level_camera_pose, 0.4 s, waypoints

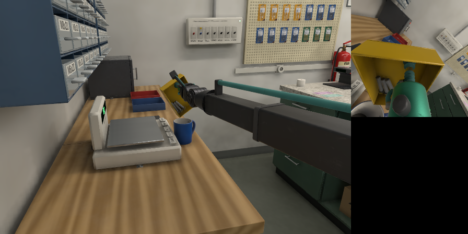R 1 200 1008, -39 -5 92, 56 -81 19, 0. Camera 438, -1 32 95, 100 2 0
R500550502461495592556419519000

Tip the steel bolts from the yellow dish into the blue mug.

R503550496462475589562422505000
